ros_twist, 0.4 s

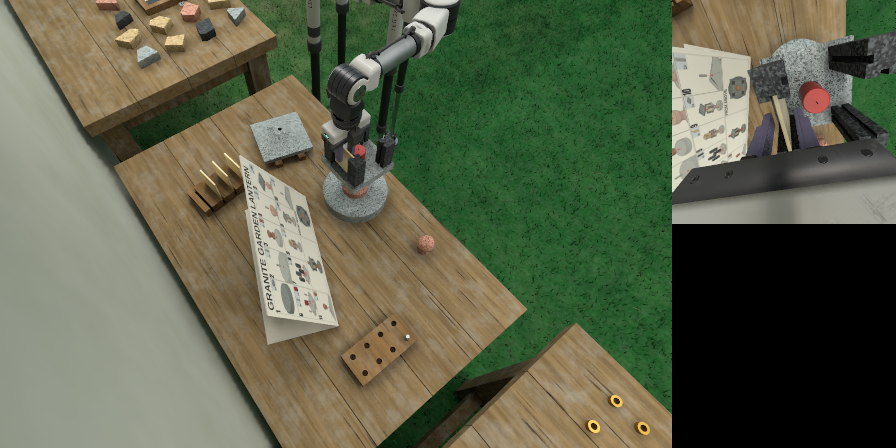R 733 226 257, 0 -1 -100, -87 49 0, 29. Base. Camera 1306 448 1042, -42 -18 -89, -40 92 0

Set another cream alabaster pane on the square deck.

twist: {linear: {x: 0.008, y: -0.023, z: 0.095}, angular: {x: 0.00, y: 0.00, z: 0.00}}
gripper: {position: 0.029}
cmd_vel: {linear: {x: 0.000, y: 0.000}, angular: {z: 0.000}}
